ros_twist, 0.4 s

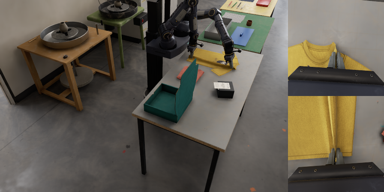R 277 -77 26, 0 1 -100, 2 -100 -1, 4. L 650 -75 27, 34 2 -94, 1 -100 -1, 3. Base. Camera 956 -1960 1221, -42 64 -65, 85 52 -4

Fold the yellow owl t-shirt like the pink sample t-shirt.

right_twist: {linear: {x: 0.000, y: 0.037, z: 0.087}, angular: {x: 0.12, y: 0.00, z: 0.00}}
right_gripper: {position: 0.000}
left_twist: {linear: {x: 0.000, y: 0.036, z: 0.088}, angular: {x: 0.12, y: 0.00, z: 0.00}}
left_gripper: {position: 0.001}
cmd_vel: {linear: {x: 0.000, y: 0.000}, angular: {z: 0.000}}
